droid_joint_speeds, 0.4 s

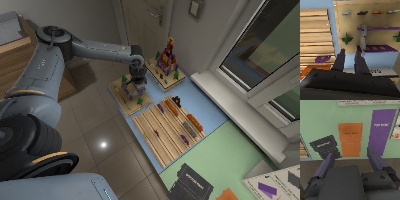R joints -35 129 9 125 -46 9 144, 370 -385 254, 0 0 -100, 0 -100 0, 94. L joints 82 63 -106 98 -68 -7 102, 440 400 137, 0 0 -100, 36 93 0, 29. Torso joints 550. Base. Head 47 63. Camera 203 47 838, 31 34 -89, 74 -68 0

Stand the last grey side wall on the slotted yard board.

[0.01, 0.00, 0.00, 0.01, -0.01, 0.01, 0.00, 0.00, 0.10, -0.41, -0.10, 0.07, -0.02, -0.02, -0.17, 0.69, -0.004, 0.000, 0.000, 0.000, 0.00, 0.00]
